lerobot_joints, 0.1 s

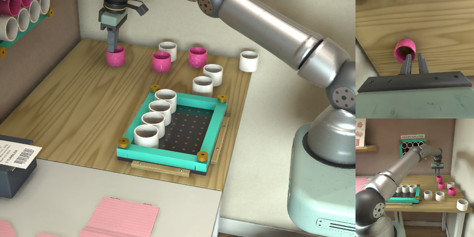R joints 22 66 -13 36 16 73 -31, 714 -320 69, 12 0 -99, 0 100 0, 16. Torso joints 477. Camera 203 1015 747, 18 -81 -55, -97 -23 3
{"j1.pos": 22.5, "j2.pos": 66.5, "j3.pos": -12.9, "j4.pos": 35.6, "j5.pos": 15.7, "j6.pos": 72.9, "j7.pos": -31.0, "grip.pos": 14, "t1.pos": 476.6}

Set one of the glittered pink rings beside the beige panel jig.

{"j1.pos": 22.4, "j2.pos": 66.5, "j3.pos": -12.9, "j4.pos": 35.9, "j5.pos": 15.7, "j6.pos": 72.5, "j7.pos": -31.0, "grip.pos": 14, "t1.pos": 476.5}
